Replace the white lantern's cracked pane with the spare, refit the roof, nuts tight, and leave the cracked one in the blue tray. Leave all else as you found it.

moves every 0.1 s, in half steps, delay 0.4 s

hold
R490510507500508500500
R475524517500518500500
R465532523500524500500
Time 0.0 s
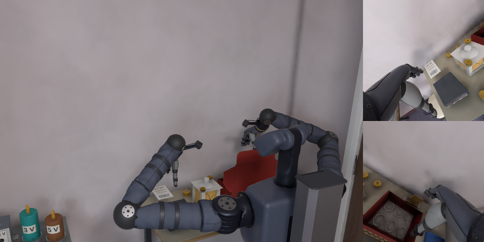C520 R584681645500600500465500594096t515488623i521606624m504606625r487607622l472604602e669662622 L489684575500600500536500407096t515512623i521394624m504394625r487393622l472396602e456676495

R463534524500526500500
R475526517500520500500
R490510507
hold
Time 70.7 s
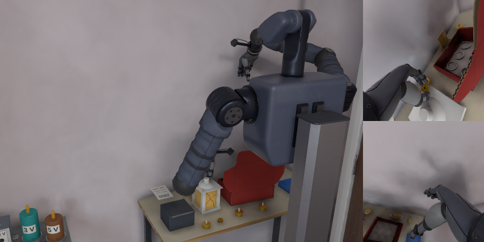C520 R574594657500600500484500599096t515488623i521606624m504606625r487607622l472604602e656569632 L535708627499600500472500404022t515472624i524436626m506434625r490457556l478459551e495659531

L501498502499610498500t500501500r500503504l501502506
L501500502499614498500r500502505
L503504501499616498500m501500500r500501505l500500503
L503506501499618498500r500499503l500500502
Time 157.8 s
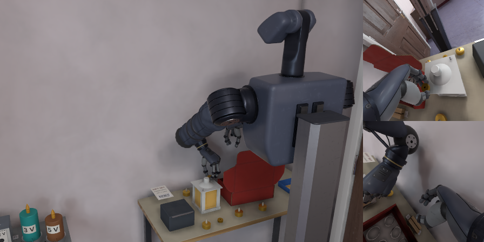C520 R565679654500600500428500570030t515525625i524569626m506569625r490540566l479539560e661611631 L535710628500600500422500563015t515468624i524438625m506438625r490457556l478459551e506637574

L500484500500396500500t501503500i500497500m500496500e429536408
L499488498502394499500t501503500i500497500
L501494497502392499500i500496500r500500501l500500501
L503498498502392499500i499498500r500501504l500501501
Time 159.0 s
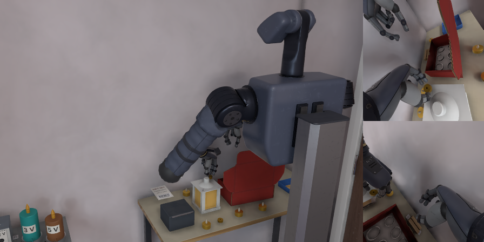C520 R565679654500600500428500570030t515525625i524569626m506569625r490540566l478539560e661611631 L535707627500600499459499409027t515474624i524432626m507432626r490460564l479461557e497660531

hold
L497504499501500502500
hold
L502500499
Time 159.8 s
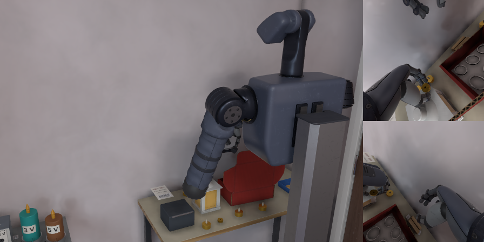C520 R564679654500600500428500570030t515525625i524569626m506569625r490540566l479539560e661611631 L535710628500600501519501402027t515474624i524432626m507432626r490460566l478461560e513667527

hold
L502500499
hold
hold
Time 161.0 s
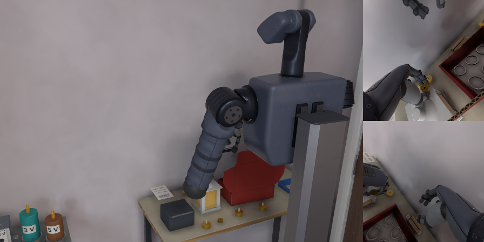C520 R565679655500600500428500570030t515525625i524569626m506569625r490540566l478539560e661611631 L535710628500600500518500402019t516471625i524438626m507436626r490460566l478461560e513667527

L497500499500600500500r500500497
L497498499501602497500t500483495r500500497l500500498e420442549
L497498499499602498500r500500497l500500498
L498500501499602498500l500500498
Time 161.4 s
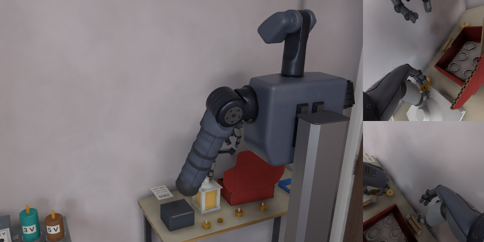C520 R565679654500600500428500570030t515525625i524569626m506569625r490540566l479539560e661611631 L535710627499600500480499402015t516469624i523439625m506437625r490460563l479461556e501662530

L497500502499602498500t499483494r500499497l500499498
L498498501501604497500
L498498501501606497500
L499500503499608498500r500499499l500499499
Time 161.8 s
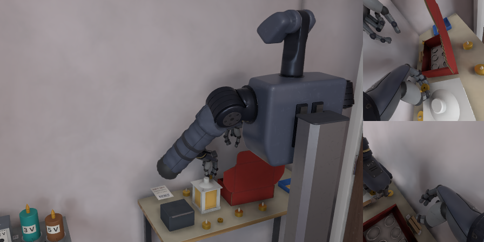C520 R565679654500600500428500570030t515525625i524569626m506569625r490540566l479539560e661611631 L535710627499600499418499442015t517469624i524439625m506437625r490460559l479460554e489651542

L499500503498608501500
L501498502500604500500
L501498502500572500500t498483494r499499499l500500499
L501498502498530501500
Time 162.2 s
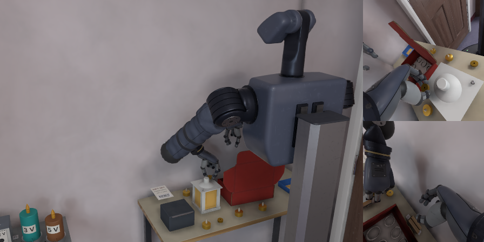C520 R564679654500600500428500570030t515525625i524569626m506569625r490540566l478539560e661611631 L535710627500600500401500516015t517468624i524439625m506437625r490459557l478459552e495643561

hold
L500498500500502500500
Lt498485495i499508497m500509497r500499500
Lt498489497i499506498m500507498
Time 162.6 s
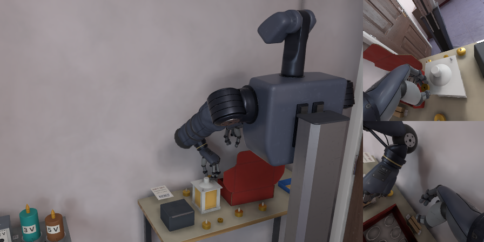C520 R565679655500600500428500570030t515525625i524569626m506569625r490540566l479539560e661611631 L535710628500600500422500563015t516468624i524439625m506437625r490458556l478458551e506637574

Lt499491497i499505498m500506497
L501498502500496500500t499496499i499502500m500503499
L501498502500490500500t500500499i500499500m499500500r500501500
L503494501500458500500t500501500i500498500m500498500
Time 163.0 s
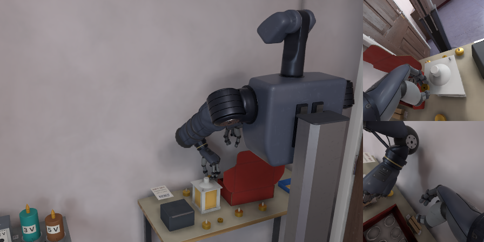C520 R565679654500600500428500570030t515525625i524569626m506569625r490540566l478539560e661611631 L535710627500600500423500563016t515469624i524439625m507437626r490457556l478459551e506637574

L503490501500420500500t500502500i500497500m500497500
L500488500500398500500t500503500i500497500m500496500
L499488498502392499500m500498500
L498492497502392499500t500501500i500497500r500501502l500501501e446532401
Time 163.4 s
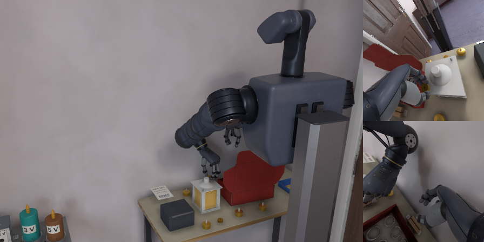C520 R565679655500600500428500570030t515525625i524569626m506569625r490540566l479539560e661611631 L535709628500600500414500552020t515471624i524437626m506435626r490458556l478459551e503639571

L501498497500392500500l501502505
L503500498500394500500r500501506l501502505e492540412
L504500499503398501500t500501501r500501504l501502504e522552418
L502504499503396501500l500500504
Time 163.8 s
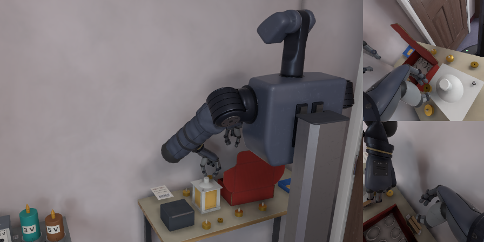C520 R564679654500600500428500570030t515525625i524569626m506569625r490540566l479539560e661611631 L535707628500600500403500477025t515474624i524434626m506432626r490458557l478459551e490647551

L502508499501394502500r500500502
L500512500501392502500r500500502l500499503e599562453
L500514500501394502500r500500502
L502512499501424502500r500500502l501500501
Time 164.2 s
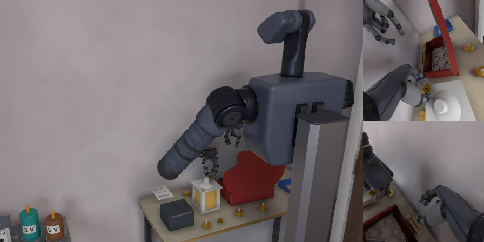C520 R565679655500600500428500570030t515525625i524569626m506569625r490540566l479539560e661611631 L535707628500600499447500415027t515474625i524432626m506432626r490460562l478461557e492656534

L502508499499466503500r500500502
Lr500500502
hold
hold
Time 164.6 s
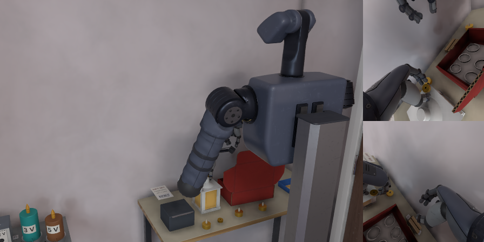C520 R565679654500600500428500570030t515525625i524569626m506569625r490540566l479539560e661611631 L535709628501600500515500401027t515475625i524432626m506432626r490460564l478461560e513667527

hold
Lt500493500i500506500m500506500
L499500498
L499500498i500506500m500506500
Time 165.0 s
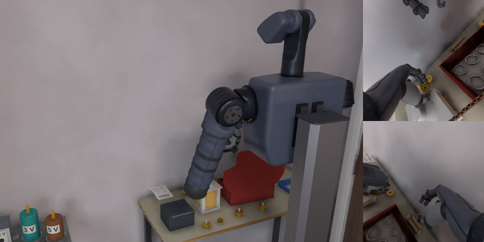C520 R564679654500600500428500570030t515525625i524569626m506569625r490540566l479539560e661611631 L535710628500600500518500402027t515475625i524432626m506432626r490460566l479461560e514667527

L499500498500502500500t500495498i499502499m500502498
L499500498500508500500t501488496i499505498m499505497r500500497l500500497
L499500498500520500500t501486495i499506497m499506496
L500500500500554500500t501485495i499508497m500508497r500500497l501500497
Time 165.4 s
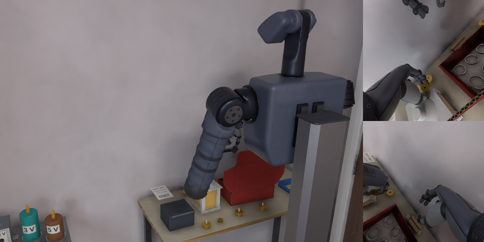C520 R565679655500600500428500570030t515525625i524569626m506569625r490540566l479539560e661611631 L535710628500600500518500402019t515470625i524437626m507436626r490460566l479461560e514667527

L500498500500586500500t500483494i498509497m500509497r500500497l501499498
L497498499500600500500l501499498
L497498499499602498500m500509496r500500497l500500498
L498498501499600498500r500500497l500500498
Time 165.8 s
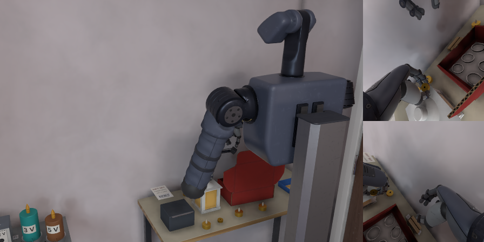C520 R565679654500600500428500570030t515525625i524569626m506569625r490540566l479539560e661611631 L535710627499600500498500400016t516468624i524438625m506436625r490460563l479461557e507665528

L498498501499600498500e475456567
L498498501499604498500r500499497l500499498
L500498500499606498500
L500498500499606498500
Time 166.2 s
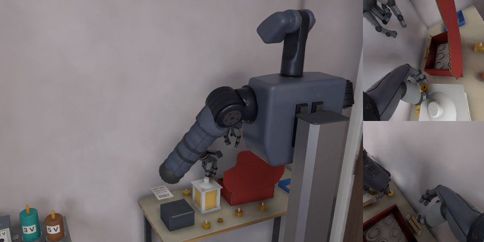C520 R565679655500600500428500570030t515525625i524569626m506569625r490540566l478539560e661611631 L535710627499600500431499428016t516468624i523438625m506436625r490460560l479460554e489653538

L500498500499606498500r500499499l500499499
L500498500499606498500
L502498499500604500500t499485495i499508498m499508497r499499499l500499499
L502496499498572501500t498489497i500506499m500506498r499499499
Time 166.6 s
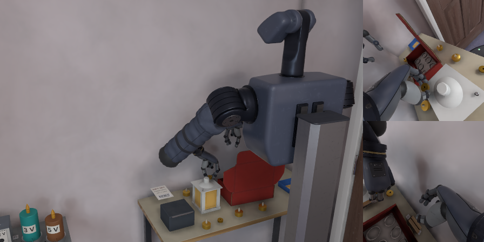C520 R565679655500600500428500570030t515525625i524569626m506569625r490540566l479539560e661611631 L535710627499600500400499497016t516468624i523438625m506436625r490459557l479459552e493646556

Lt498488496i500505498m500506498r500498499
L499498498500506500500t499489496i499505498
L499498498r500499500
hold
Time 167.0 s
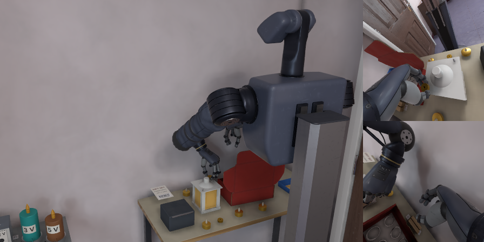C520 R565679655500600500428500570030t515525625i524569626m506569625r490540566l479539560e661611631 L535710628500600500421500561016t515468624i524438625m506436625r490458556l478458551e505638573

hold
hold
L500498500500496500500t500493498i500503499m500504498
L500496500500484500500t500499500i500501500m500501500
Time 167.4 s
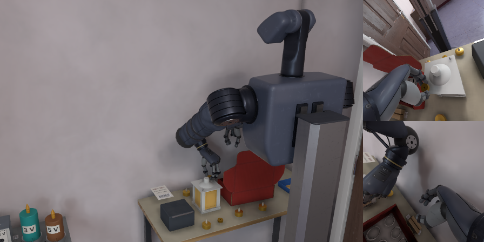C520 R564679654500600500428500570030t515525625i524569626m506569625r490540566l479539560e661611631 L535710627500600500423500563017t514469624i524438625m506436625r490457556l478458551e506637574

L500492500500450500500t500501500i500499500m500499500
L502488499501414502500t500502500i500497500m500498500
L502486499501396502500t500502500m500497500e425538406
L499488498502392499500m500498500e436534404
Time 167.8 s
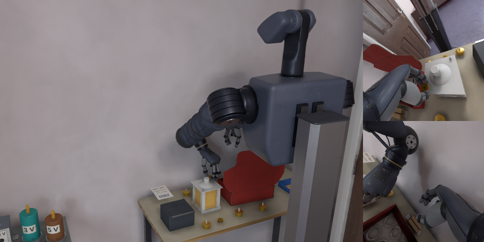C520 R565679655500600500428500570030t515525625i524569626m506569625r490540566l479539560e661611631 L535710628500600500419500559018t514469624i524438625m506435625r490457556l478458551e505638573

L499494498502392499500t500502500i500498500r500501502l500501501
L502498499502392499500t501502500r500502505l501502505
L504500499502396499500i500498500r500501504l500501503e502546412
L503502498502398499500r500502506l501502505e529554421
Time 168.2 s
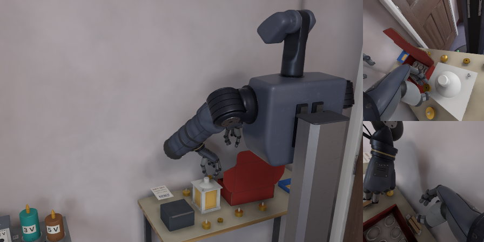C520 R564679654500600500428500570030t515525625i524569626m506569625r490540566l479539560e661611631 L535707628499600500400499493023t514472624i524435625m506433625r490457556l478458551e491645555

L502506499501396502500r500501505l500501504
L500508500501392502500r500501505e575560443
L503512501501392502500r500500502l500500502e606564453
L502516499501396502500r500500501e609552473
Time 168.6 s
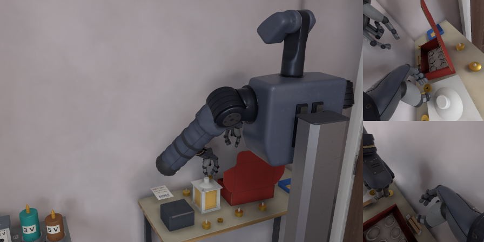C520 R565679654500600500428500570030t515525625i524569626m506569625r490540566l479539560e661611631 L535707627500600499434499425026t515474624i524433625m506433625r490459561l478460555e491654537

L502512499501432502500e571526491
L500506500499474503500e529508500
hold
hold
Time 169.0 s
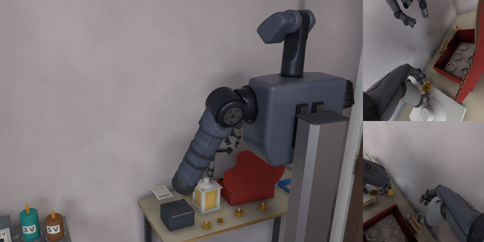C520 R565679654500600500428500570030t515525625i524569626m506569625r490540566l479539560e661611631 L535709627501600500507500400026t515473624i524433625m506433625r490460566l478461559e509666528

hold
hold
Lt500496500i500504500m500505500
hold
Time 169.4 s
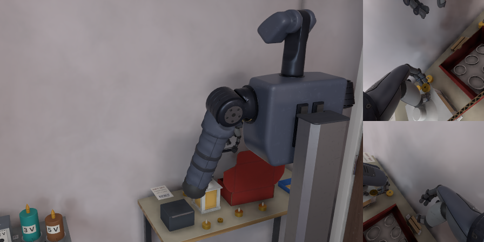C520 R564679655500600500428500570030t515525625i524569626m506569625r490540566l479539560e661611631 L535710627500600500519500402026t515473624i524433625m506433625r490460566l478461559e513667527

Li500504500m500505500
Lt500499500i500504500m500500499
Lt500494498i499502499m500503498
L500502500501502502500t501487496i498505498m500507497r500500497l501500498
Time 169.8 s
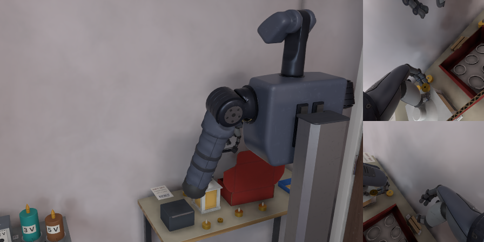C520 R565679654500600500428500570030t515525625i524569626m506569625r490540566l479539560e661611631 L535710627500600500518500402020t515471624i524435625m506436626r490460566l478461559e513667527

L500500500501508502500
L499500498500520500500i499505499r500500497l501499497
L500500500499554498500r500500497
L500500500499586498500l500500498
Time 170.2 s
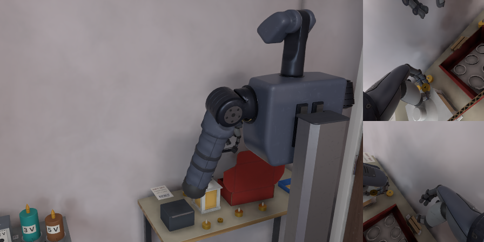C520 R565679654500600500428500570030t515525625i524569626m506569625r490540566l479539560e661611631 L535710628500600500518500402018t515470624i524437625m506437625r490460565l479461559e513667527

L499500498500600500500t500488497r500500497l500500498
L499500498499602498500t500485496i499507498m499508498l500500498
L499500498499600498500t500483495i499508497m499509497r500499497l500499498
L499500498499598498500l500499498
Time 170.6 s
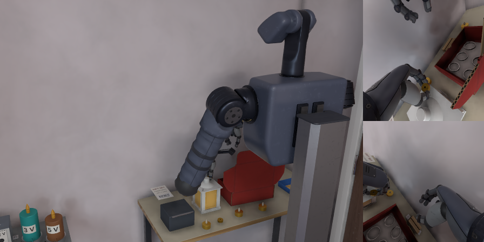C520 R565679654500600500428500570030t515525625i524569626m506569625r490540566l479539560e661611631 L535710628499600500480500402017t516469623i523437625m507437625r490460561l479460556e500662530

L500500500499600498500r500499498l500499498
L500500500499604498500l500499498
L500500500499606498500r499499499
L500500500497606499500
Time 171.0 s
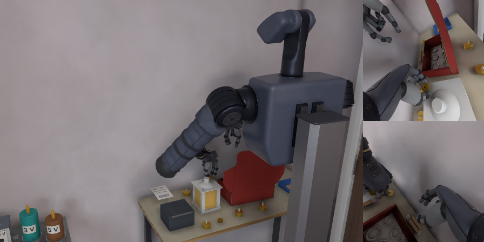C520 R565679655500600500429500570030t515525625i524569626m506569625r490540566l479539560e661611631 L535710628499600500419499441016t516468624i524437625m506438625r490459558l478459553e487650542

L502500499498606501500
L501500497500604500500r500499499
L499498498499574498500
L499498498498532501500
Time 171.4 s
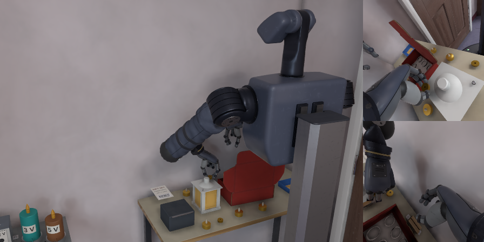C520 R565679654500600500428500570030t515525625i524569626m506569625r490540566l479539560e661611631 L535710628500600500401499515016t516468624i524437625m505438625r490458557l478458551e495643561

hold
hold
L499500498500496500500t500486495i499507498m500508497
L501500497500486500500t500493498i499503499m500504499
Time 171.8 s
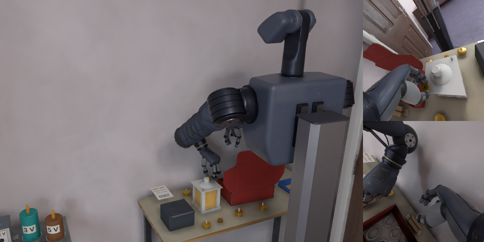C520 R565679655500600500428500570030t515525625i524569626m506569625r490540566l479539560e661611631 L535710628500600500422500563016t515468624i524437625m505438625r490457556l478458551e506637574

L502494499500450500500t501500500i500499500m500499500
L502488499500412500500t501501500i500498500m500498500
L500486500502396499500t501502500i500497500m500497500
L501488497502392499500i500498500m500497500
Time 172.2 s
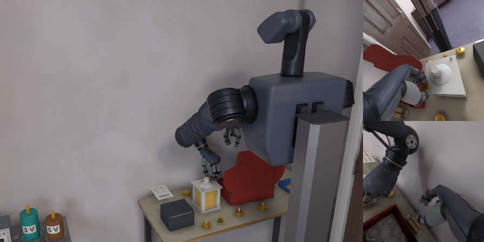C520 R565679655500600500428500570030t515525625i524569626m506569625r490540566l478539560e661611631 L535710628500600500420500560016t514469624i524437625m505437625r490457556l478458551e505637573

L502492499502392499500i500499500e448530405
L503496501503392501500t500502500m500498500r500500503l500502504e464528411
L503498501503396501500t500502500i500499500r500501504l500501503e489534418
L503500501502400499500i500499501m501499500r500502507l501502506
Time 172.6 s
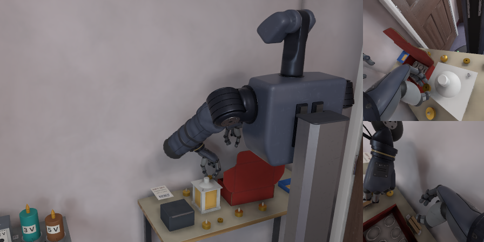C520 R564679654500600500428500570030t515525625i524569626m506569625r490540566l479539560e661611631 L535708627499600499400499493022t515471624i524434625m505434625r490457556l478458551e492645555

L502502499502400499500t500502501i500499501r500501504l501500503e534550436
L502504499503398501500r500499503l500500503
L503510501503396501500t500501500r500500502l500500502
L502512503503394501500r500500502
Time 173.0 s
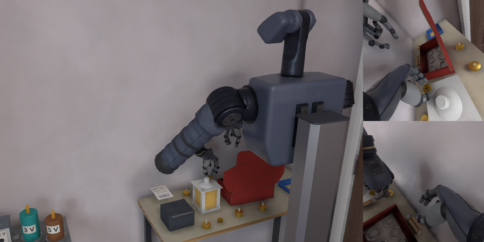C520 R565679655500600500428500570030t515525625i524569626m506569625r490540566l479539560e661611631 L535708627499600499433499425025t515473624i524433625m506433625r490459561l478460555e488652539

L501510502502422503500
L500504500501466504500r500501501l501500501
Lr500501501
hold
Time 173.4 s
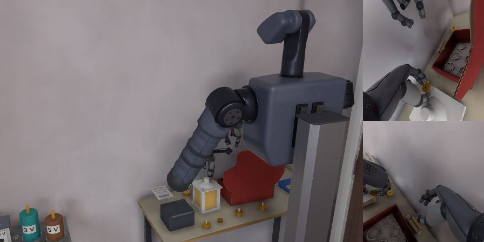C520 R565679654500600500428500570030t515525625i524569626m506569625r490540566l479539560e661611631 L535709627501600500504500400027t515474624i524433626m506432625r490459564l478460558e505664529

L500500500500500500500
hold
Lt500495500i500506500m500505500
L500500500
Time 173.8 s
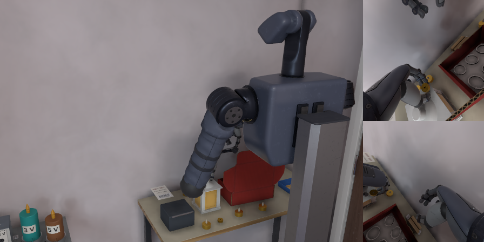C520 R565679655500600500428500570030t515525625i524569626m506569625r490540566l479539560e661611631 L535710627500600500519500402027t515474624i524433626m506432625r490460566l479460559e511666528

L498500501i500505500m500505500
Lt500496500i500502499m500500499
L499500498500504500500t500495499i499504499m500503499
L499500498500510500500t501488497i499507498m500506498r500500498l500500498
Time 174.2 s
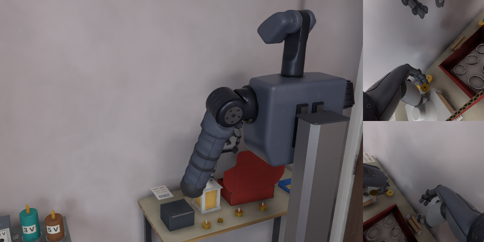C520 R565679654500600500428500570030t515525625i524569626m506569625r490540566l479539560e661611631 L536710628500600500519500402020t515471624i524437626m506435626r490460566l479460559e511666528

L500500500500526500500t502482493i498511496m499510496r500500497
L500502500500560500500t501482494m499510496r500500497l500500497
L500500500499590498500t501481494i498511497m499510496r500500497
L497500499499600498500t501481494r500500497l501499498
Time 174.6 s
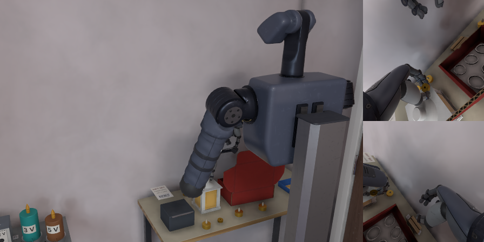C520 R565679654500600500428500570030t515525625i524569626m506569625r490540566l479539560e661611631 L535710628500600500515500401017t515470624i524438626m507436625r490460565l479460559e510666528

L497500499499598498500r500500497l501499498
L497500499499596498500r500500497l500499498
L497500499499596498500
L498500501499600498500t500481494r500499497l500500498
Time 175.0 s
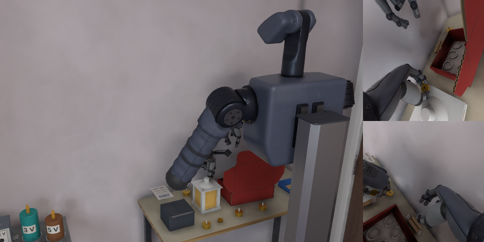C520 R564679654500600500428500570030t515525625i524569626m506569625r490540566l479539560e661611631 L536710627499600500459499409016t516469624i524439626m505438625r490460561l479460556e493657534

L498500501499604498500
L498500501499606498500t500482494l500499498
L498500501499606498500t499483494r499499499
L500500500500608500500t499484495m501509497
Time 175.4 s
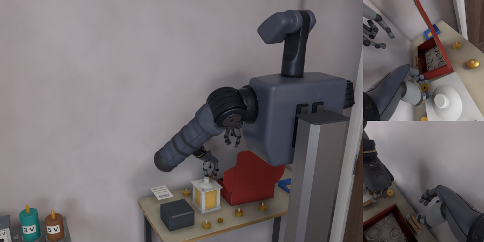C520 R565679654500600500429500570030t515525625i524569626m506569625r490540566l479539560e661611631 L535710627499600500409499459015t516469624i524439626m505437625r490459558l479459553e487647548

L500500500500604500500i498510497r500498499
L501498502498572501500t499485495m500508497
L500498500498530501500i499509497
L500500500t499486496i499509497
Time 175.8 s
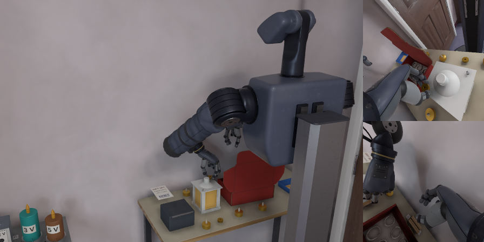C520 R565679654500600500428500570030t515525625i524569626m506569625r490540566l479539560e661611631 L535710628500600501406500535016t516469624i524439626m506437625r490458556l478458551e498640567

Li499508497m500508497
Lt500488497i498507498m500506498
L500500500500498500500t500495499i499503499m500503499
L501500502500492500500t501500500i500499500m500499500
